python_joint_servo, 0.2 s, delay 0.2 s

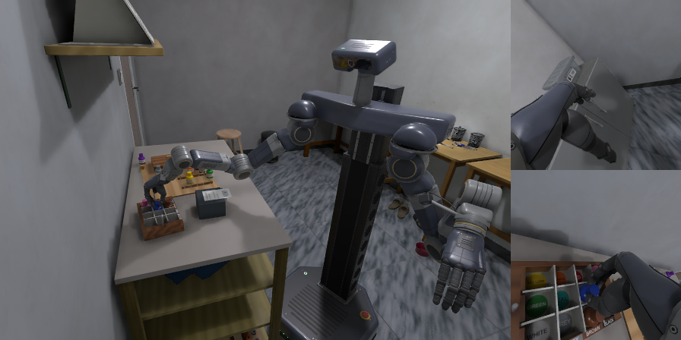R joints 43 57 -40 65 5 -85 46, 604 -485 76, 0 -4 -100, 57 -82 3, 13, tips 15 31 124, 24 57 125, 7 59 125, -10 43 56, -22 42 51. L joints 99 37 -42 129 56 -99 -5, 341 419 172, 20 4 -98, -96 -17 -20, 96, tips 15 12 123, 21 -106 124, 4 -106 125, -13 -107 122, -28 -104 102. Torso joints 518. Base. Camera 975 439 680, -63 -64 -44, -72 69 3
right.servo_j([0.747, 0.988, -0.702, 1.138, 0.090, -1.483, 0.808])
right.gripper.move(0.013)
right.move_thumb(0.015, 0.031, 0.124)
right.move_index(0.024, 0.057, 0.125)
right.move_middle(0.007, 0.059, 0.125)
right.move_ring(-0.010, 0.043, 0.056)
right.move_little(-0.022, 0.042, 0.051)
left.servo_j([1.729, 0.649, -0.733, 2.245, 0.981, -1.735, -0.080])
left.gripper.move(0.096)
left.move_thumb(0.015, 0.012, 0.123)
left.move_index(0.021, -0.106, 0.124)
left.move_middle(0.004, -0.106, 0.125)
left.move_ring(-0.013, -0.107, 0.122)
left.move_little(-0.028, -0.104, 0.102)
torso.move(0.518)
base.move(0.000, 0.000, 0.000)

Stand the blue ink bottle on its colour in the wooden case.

right.servo_j([0.748, 0.981, -0.703, 1.136, 0.086, -1.474, 0.810])
right.gripper.move(0.001)
right.move_thumb(0.016, 0.044, 0.120)
right.move_index(0.023, 0.051, 0.123)
right.move_middle(0.006, 0.052, 0.122)
right.move_ring(-0.010, 0.044, 0.055)
right.move_little(-0.021, 0.041, 0.052)
